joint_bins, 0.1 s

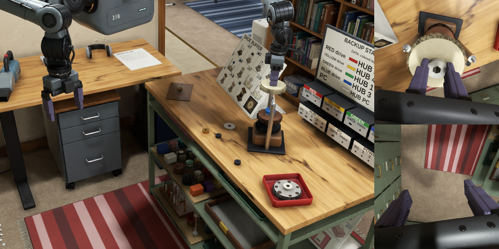R joints 16 110 -20 130 -75 13 125, 300 -463 395, 0 0 -100, 0 100 0, 94. L joints 100 44 -117 81 -71 10 -19, 552 347 297, 0 -1 -100, 56 -83 0, 29. Torso joints 672. Base. Camera 1340 -1089 1099, -55 64 -54, 74 67 3

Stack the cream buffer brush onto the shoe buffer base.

127 128 129 127 128 128 128 255 125 125 128 123 130 128 127 0 128 128 128 128
